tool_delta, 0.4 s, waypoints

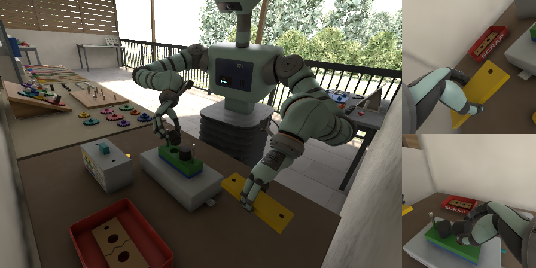R -69 262 517, 48 73 -49, -71 0 -70, 29, tips 13 18 104, 20 59 105, 5 60 105. L 139 297 306, -1 100 0, 70 1 71, 49, tips 13 -9 105, 20 -70 105, 5 -70 105. Base. Camera 1185, 3 44 90, 100 -7 0

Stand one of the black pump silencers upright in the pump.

R500500500500495500486t502516496i499491498m500490497 L500499500500500500485t499483498i499509500m500509498 B500500500
